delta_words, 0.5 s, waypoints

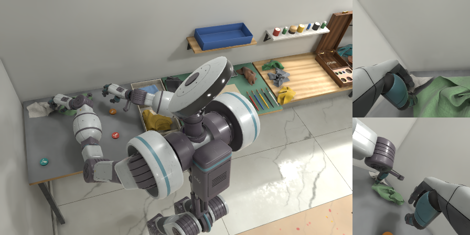R -265 1433 1245, -43 86 28, -72 -51 47, 30, tips 21 33 153, 30 83 154, 6 83 154. L -565 1500 1190, -40 91 12, 86 42 -28, 26, tips 22 -35 154, 30 -81 155, 6 -81 154. Base. Camera 1531, 8 78 61, 99 -10 0

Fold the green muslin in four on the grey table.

R right 1 tipaway 0t500500500m500500500 L down 4 open 2t499502500i500500500m500500500 B500501500
